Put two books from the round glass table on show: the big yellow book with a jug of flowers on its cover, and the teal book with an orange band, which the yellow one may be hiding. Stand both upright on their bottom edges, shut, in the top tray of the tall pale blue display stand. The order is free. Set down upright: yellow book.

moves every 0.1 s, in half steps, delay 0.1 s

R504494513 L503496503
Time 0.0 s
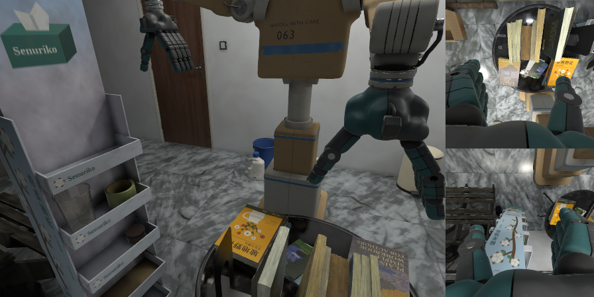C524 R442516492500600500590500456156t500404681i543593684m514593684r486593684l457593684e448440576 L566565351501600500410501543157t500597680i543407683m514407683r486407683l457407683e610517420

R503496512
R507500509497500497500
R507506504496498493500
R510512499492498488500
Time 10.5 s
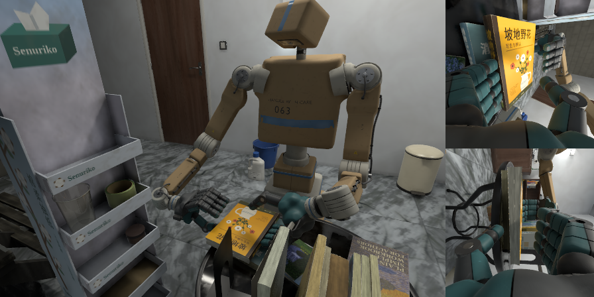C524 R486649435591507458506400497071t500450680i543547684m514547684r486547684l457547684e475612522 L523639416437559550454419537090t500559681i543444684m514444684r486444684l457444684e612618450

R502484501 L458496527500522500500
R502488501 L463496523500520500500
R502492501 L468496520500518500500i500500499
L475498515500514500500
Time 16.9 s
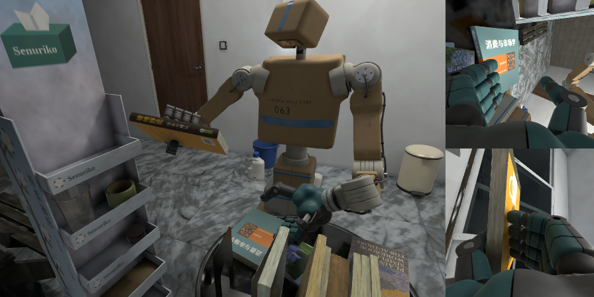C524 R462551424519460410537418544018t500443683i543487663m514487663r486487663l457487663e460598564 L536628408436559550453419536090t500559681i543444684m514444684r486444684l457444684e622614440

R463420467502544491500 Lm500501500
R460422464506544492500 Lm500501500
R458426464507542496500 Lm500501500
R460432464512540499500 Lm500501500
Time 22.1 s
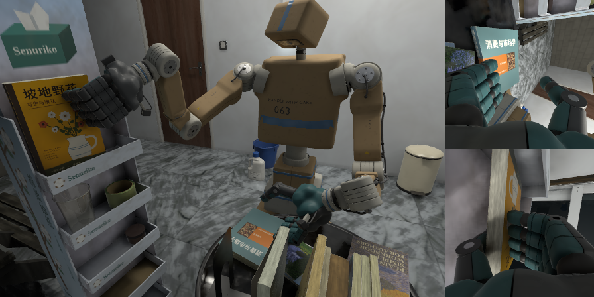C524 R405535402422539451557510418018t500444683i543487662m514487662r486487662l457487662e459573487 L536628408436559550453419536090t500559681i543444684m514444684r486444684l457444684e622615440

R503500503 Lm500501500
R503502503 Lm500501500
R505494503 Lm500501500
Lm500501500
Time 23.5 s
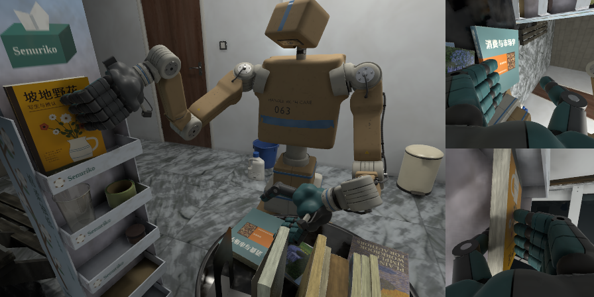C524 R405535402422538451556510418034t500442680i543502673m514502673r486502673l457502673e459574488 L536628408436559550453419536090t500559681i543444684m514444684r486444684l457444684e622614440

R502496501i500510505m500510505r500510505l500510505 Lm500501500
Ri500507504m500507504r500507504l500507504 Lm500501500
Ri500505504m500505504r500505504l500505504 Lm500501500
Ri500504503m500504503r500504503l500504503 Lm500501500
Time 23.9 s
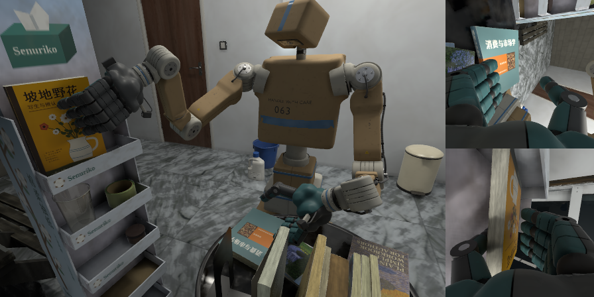C524 R405535402422538451557510418047t500442679i543514680m514514680r486514680l457514680e459574488 L536628408436559550453419536090t500559681i543444684m514444684r486444684l457444684e622614440

Ri500503503m500503503r500503503l500503503 Lm500501500
Ri500502501m500502501r500502501l500502501 Lm500501500
Lm500501500
Lm500501500
Lm500501500
Lm500501500
R505496503 Lm500501500
Lm500501500
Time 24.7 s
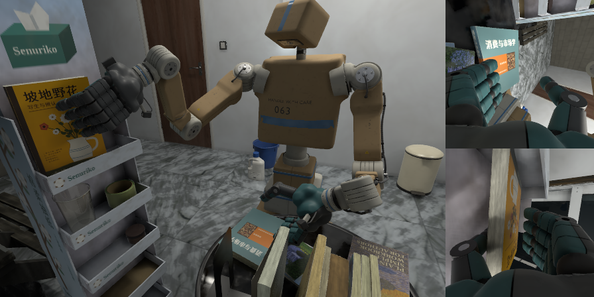C524 R405535402422538451557510418051t500442679i543519683m514519683r486519683l457519683e459574488 L536628408436559550453419536090t500559681i543444684m514444684r486444684l457444684e622614440

Lm500501500
Lm500501500
Lm500501500
R507494504 Lm500501500
R515488515497500505500 Lm500501500
R524480524496500507500 Lm500501500
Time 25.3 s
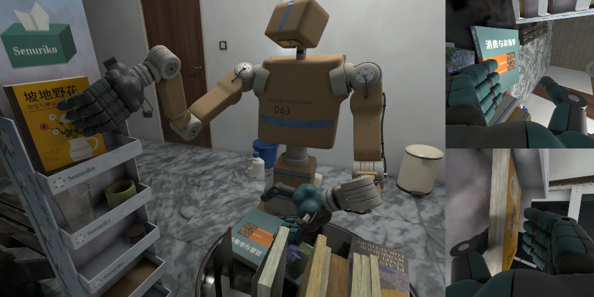C524 R407535403422537450557510418051t500442679i543519683m514519683r486519683l457519683e459575488 L536628408436559550453419536090t500559681i543444684m514444684r486444684l457444684e622614440

R530476531494500508500 Lm500501500
R535472534492500509500 Lm500501500
R540472536491500511500 Lm500501500
R545468539489500512500 Lm500501500
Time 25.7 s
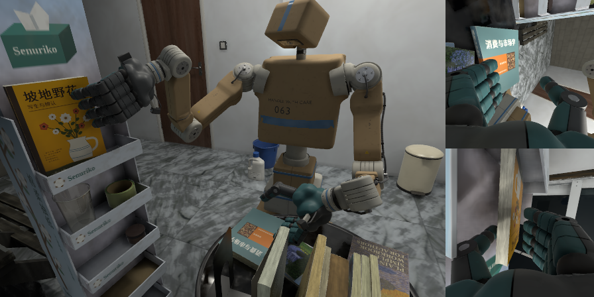C524 R413530410420529448556509418051t500442679i543519683m514519683r486519683l457519683e459579491 L536628408436559550453419536090t500559681i543444684m514444684r486444684l457444684e622614440

R553464541487500514500 Lm500501500
R561464532486500517500 Lm500501500
R568472505486500517500i500500501m500500501r500500501l500500501 Lm500501500
R567480481488502516500i500501501m500501501r500501501l500501501 Lm500501500
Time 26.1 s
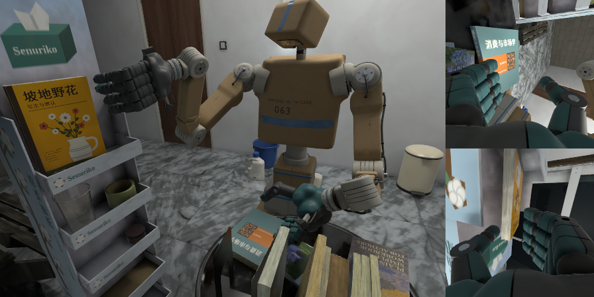C524 R426523416418514445556507418051t500442679i543519683m514519683r486519683l457519683e466586489 L536628408436559550453419536090t500559681i543444684m514444684r486444684l457444684e622614440

R559488460489502513500 Lm500501500
R551492454491500511500 Lm500501500
R544496456493500510500 Lm500501500
R534496467494500508500 Lm500501500
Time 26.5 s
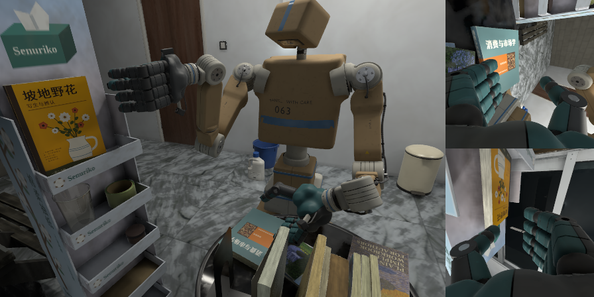C524 R436522407417504445555506417052t500442679i543519683m514519683r486519683l457519683e486594479 L536628408436559550453419536090t500559681i543444684m514444684r486444684l457444684e622614440

R518496484 Lm500501500
Lm500501500
R501498504498500501500 Lm500501500
Lm500501500
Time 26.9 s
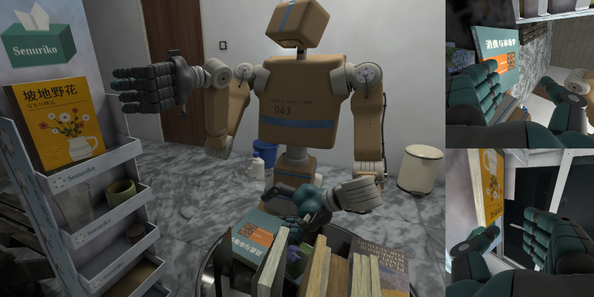C524 R439522404416502445555505417052t500442679i543519683m514519683r486519683l457519683e491595477 L536628408436559550453419536090t500559681i543444684m514444684r486444684l457444684e622614440

Lm500501500
Lm500501500
R501496502 Lm500501500
R499498502 Lm500501500
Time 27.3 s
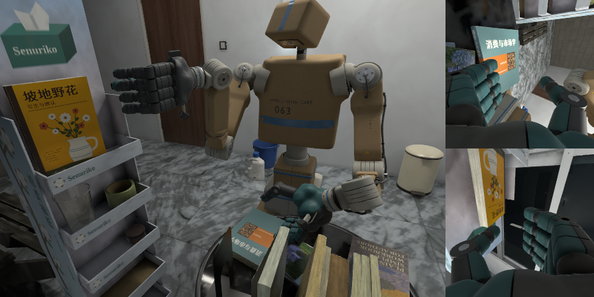C524 R439522404417501445555505417052t500442679i543519683m514519683r486519683l457519683e491595477 L536628408436559550453419536090t500559681i543444684m514444684r486444684l457444684e622614440

R499498502 Lm500501500
R499498502 Lm500501500
Lm500501500
Lm500501500
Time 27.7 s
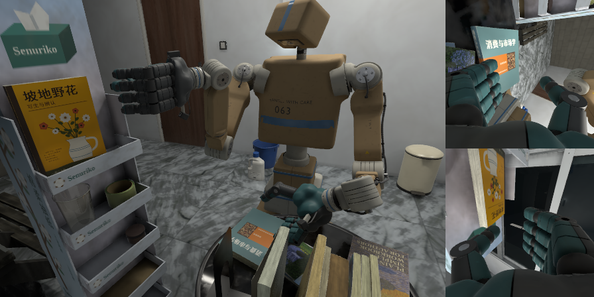C524 R438522404417501445555505417052t500442679i543519683m514519683r486519683l457519683e491595478 L536628408436559550453419536090t500559681i543444684m514444684r486444684l457444684e622614440

Lm500501500
Lm500501500
R505502503499498498500t500515502i500517500m500517500r500517500l500517500 Lm500501500
R515520502497490488500t500510501i500518500m500518500r500518500l500518500 Lm500501500
R527544501496480478500t500506501i500524500m500524500r500524500l500524500 Lm500501500
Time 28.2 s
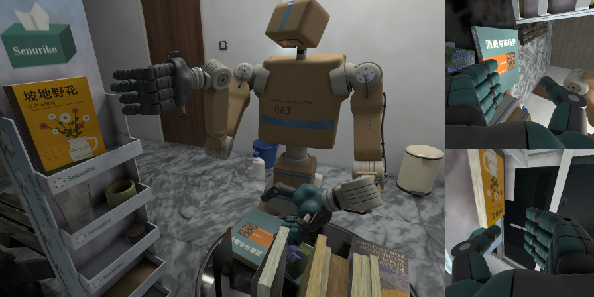C524 R440525404418504442558503418056t500449680i543531684m514531684r486531684l457531684e491596479 L536628408436559550453419536090t500559681i543444684m514444684r486444684l457444684e622614440

R538564502497474470500i500516500m500516500r500516500l500516500 Lm500501500
R544580502500468465500 Lm500501500
R551592504506466463500 Lm500501500
R556600507510464462500 Lm500501500
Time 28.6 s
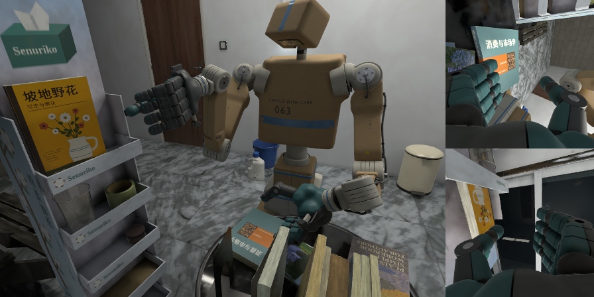C524 R451545404439524425575485435071t500450680i543547684m514547684r486547684l457547684e487602488 L536628408436559550453419536090t500559681i543444684m514444684r486444684l457444684e622614440

R557602509515464465500 Lm500501500
R553606512520462467500 Lm500501500
R548608515523462471500 Lm500501500
R543610521525462472500 Lm500501500
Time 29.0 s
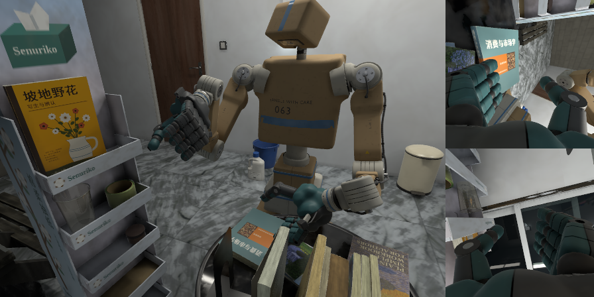C524 R461565405464543417584476451071t500450680i543547684m514547684r486547684l457547684e478607504 L536628408436559550453419536090t500559681i543444684m514444684r486444684l457444684e622614440

R541610526525460472500 Lm500501500
R535610529525460472500 Lm500501500
R532612532526460468500 Lm500501500
R529608535522464462500 Lm500501500
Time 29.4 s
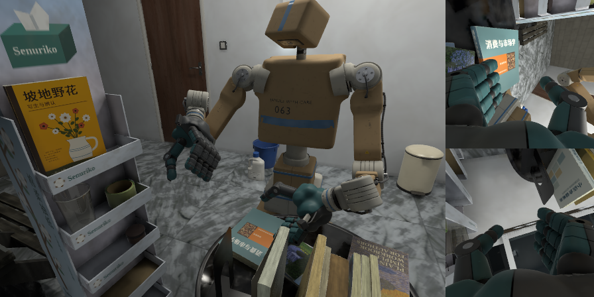C524 R469590411498562422589466470071t500450680i543547684m514547684r486547684l457547684e467606522 L536628408436559550453419536090t500559681i543444684m514444684r486444684l457444684e622614440

R524604539521470458500 Lm500501500
R520600542520474455500 Lm500501500
R518592541517478451500 Lm500501500
R516588541516482447500 Lm500501500
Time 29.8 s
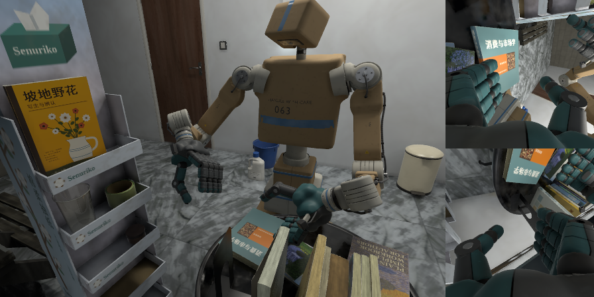C524 R474612419533568434579442481071t500450680i543547684m514547684r486547684l457547684e464605536 L536628408436559550453419536090t500559681i543444684m514444684r486444684l457444684e622614440

R515586544516484447500 Lm500501500
R513584544514486448500 Lm500501500
R513584544512486449500 Lm500501500
R513586546508484450500 Lm500501500
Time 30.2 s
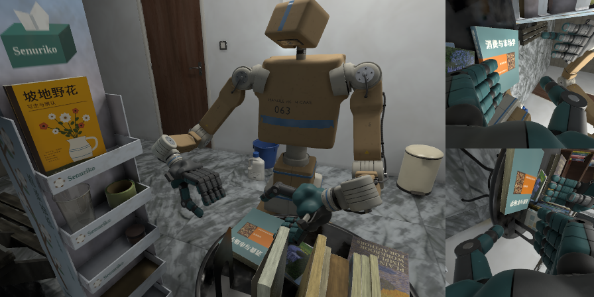C524 R477631428565554447553418481071t500450680i543547684m514547684r486547684l457547684e467608540 L536628408436559550453419536090t500559681i543444684m514444684r486444684l457444684e622614440

R515582546503484451500 Lm500501500
R517580545497486453500 Lm500501500
R518574541492488457500 Lm500501500
R518564534489492463500 Lm500501500
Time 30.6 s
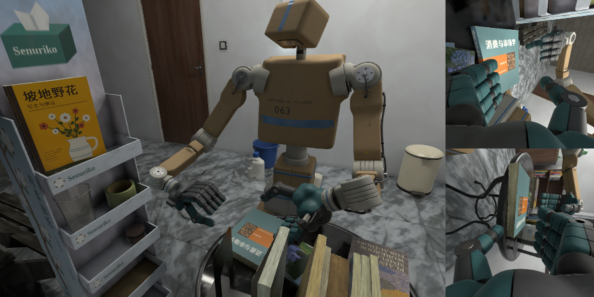C524 R480648438585525454522403488071t500450680i543547684m514547684r486547684l457547684e473612534 L536628408436559550453419536090t500559681i543444684m514444684r486444684l457444684e622614440

R515550525488496472500 Lm500501500
R514536519488498481500 Lm500501500
R511516509 Lm500501500
Lm500501500
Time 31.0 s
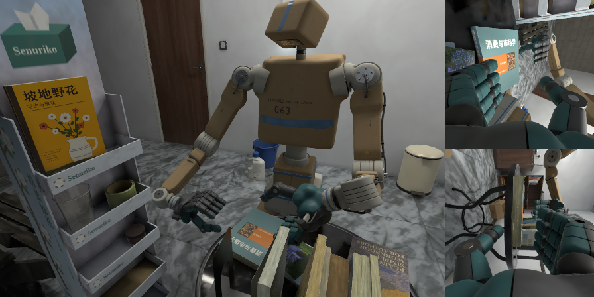C524 R483656442589506454505400498071t500450680i543547684m514547684r486547684l457547684e475612525 L536628408436559550453419536090t500559681i543444684m514444684r486444684l457444684e622614440

R502498501 Lm500501500
Lm500501500
Lm500501500
R502496501500500500500 Lm500501500
Lm500501500
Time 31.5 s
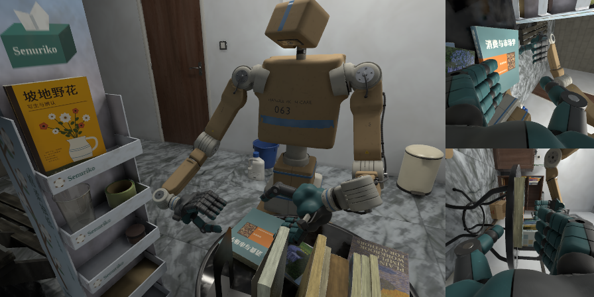C524 R483657442589507455507400497071t500450680i543547684m514547684r486547684l457547684e475612525 L536628408436559550453419536090t500559681i543444684m514444684r486444684l457444684e622614440

R508494498 L502512501m500501500
R517492493 L502536501m500501500
R522494490 L503552503m500501500
R522494490 L503556503m500501500
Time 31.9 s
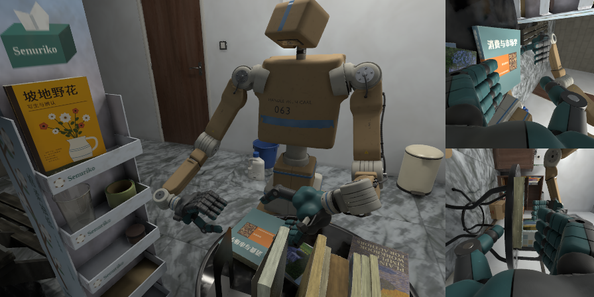C524 R485656440589507455506400497071t500450680i543547684m514547684r486547684l457547684e476614526 L536633408437559550453419536090t500559681i543444684m514444684r486444684l457444684e622616442

R520494490 L502548501m500501500
R519496493 L502538501m500501500
R513496494 L497522505m500501500
L491508511m500501500
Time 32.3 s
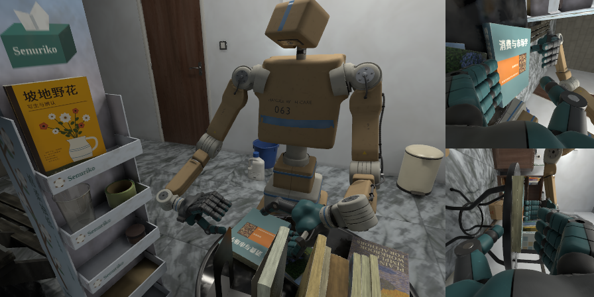C524 R488656438589507455507400497071t500450680i543547684m514547684r486547684l457547684e478615526 L536643408436558550454419536090t500559681i543444684m514444684r486444684l457444684e621617445

L485498519500502500500m500501500
L478494525500504500500m500501500
L470496532500508500500m500501500
L464498535500512500500
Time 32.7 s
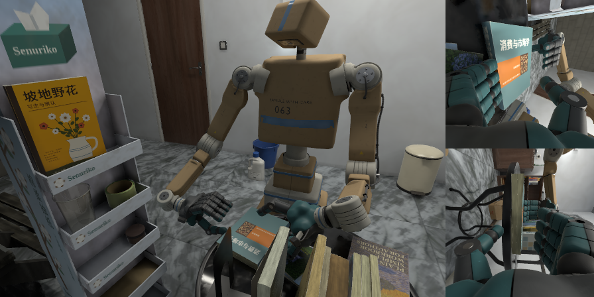C524 R488656438589507455506400497071t500450680i543547684m514547684r486547684l457547684e478615526 L531644413438559552454419537090t500559681i543443684m514443684r486443684l457443684e617617447

L461500538501516502500i500501500m500501500
L459502537501520502500
R502494501 L460502534502522501500
R502490501 L463498529502522501500
